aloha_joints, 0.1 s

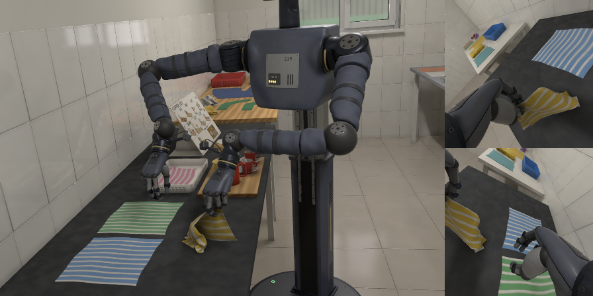R joints 79 65 -115 112 34 -39 75, 485 -276 144, -7 8 -99, 100 8 -6, 30, tips 15 25 124, 24 69 125, 6 70 125, -10 40 66, -22 39 60. L joints 53 12 -84 93 20 -81 85, 501 -53 133, -4 -7 -100, -100 -3 4, 0, tips 16 -43 122, 22 -57 125, 8 -54 124, -10 -43 56, -22 -42 51. Torso joints 843. Base. Camera 1423 658 706, -77 -55 -31, -56 83 -8
[0.919, 0.211, -1.470, 1.626, 0.340, -1.417, 1.491, 0.00, 0.016, -0.043, 0.122, 0.022, -0.057, 0.125, 0.008, -0.054, 0.124, -0.010, -0.043, 0.056, -0.022, -0.042, 0.051, 1.378, 1.131, -2.010, 1.952, 0.598, -0.682, 1.308, 0.31, 0.015, 0.025, 0.124, 0.024, 0.069, 0.125, 0.006, 0.070, 0.125, -0.010, 0.040, 0.066, -0.022, 0.039, 0.060, 0.843, 0.000, 0.000, 0.000]

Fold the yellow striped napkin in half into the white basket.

[0.899, 0.243, -1.458, 1.601, 0.367, -1.376, 1.476, 0.00, 0.019, -0.068, 0.109, 0.020, -0.040, 0.118, 0.005, -0.043, 0.117, -0.010, -0.043, 0.056, -0.021, -0.042, 0.051, 1.383, 1.071, -2.027, 1.920, 0.608, -0.681, 1.312, 0.31, 0.015, 0.025, 0.124, 0.024, 0.069, 0.125, 0.006, 0.070, 0.125, -0.010, 0.040, 0.065, -0.021, 0.039, 0.059, 0.843, 0.000, 0.000, 0.000]
